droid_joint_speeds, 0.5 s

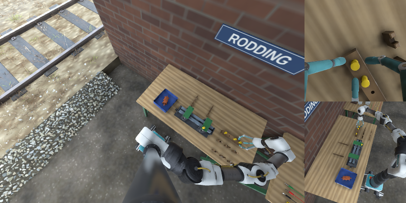R joints 66 60 -71 30 -92 81 28, 532 -663 60, -4 5 -100, -50 86 7, 47, tips 0 -30 200, 26 15 200, -26 15 199. Torso joints 471. Base. Camera 22 21 1120, 29 23 -93, 61 -79 -1

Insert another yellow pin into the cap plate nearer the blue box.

[-0.02, -0.02, 0.00, -0.03, 0.01, -0.02, -0.01, 0.73, 0.000, 0.000, 0.000, 0.000, 0.000, 0.000, 0.000, 0.000, 0.000, 0.000, 0.000, 0.000, 0.000]
